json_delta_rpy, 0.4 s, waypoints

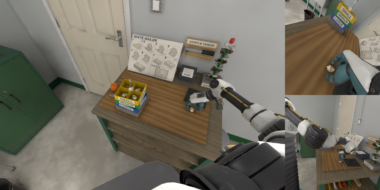R 356 -510 27, -1 -1 -100, 68 73 -1, 24, tips 15 19 125, 15 74 126, 7 43 74, -10 40 66, -21 39 60. Base. Head -24 49. Camera 62 -38 694, 60 -26 -76, -41 -91 0

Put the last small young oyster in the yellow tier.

{"arm": {"position": {"x": -0.1, "y": -0.2, "z": 0.0}, "rotation": {"roll": -0.2, "pitch": 0.0, "yaw": 0.1}, "grip": 0.13, "thumb": {"thumb_x": 0.0, "thumb_y": 7.7, "thumb_z": 0.0}, "index": {"index_x": 0.0, "index_y": -10.3, "index_z": 0.1}, "middle": {"middle_x": 0.0, "middle_y": 0.0, "middle_z": 0.1}, "ring": {"ring_x": -0.1, "ring_y": 0.3, "ring_z": -0.6}, "little": {"little_x": -0.5, "little_y": -0.1, "little_z": 0.0}}, "base": {"forward": -0.1, "left": -0.1, "turn_left": 0.0}}
